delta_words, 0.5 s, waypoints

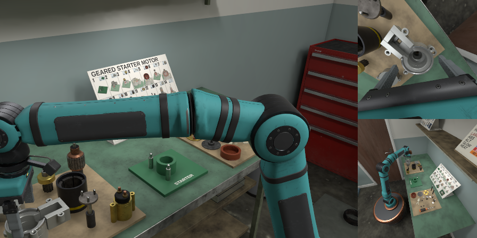R -335 530 569, 0 100 0, 20 0 -98, 105. Base. Camera 654, 2 44 90, 100 -4 0

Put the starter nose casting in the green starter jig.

R right 1 down 31 near 1 tipaway 0 B500500500
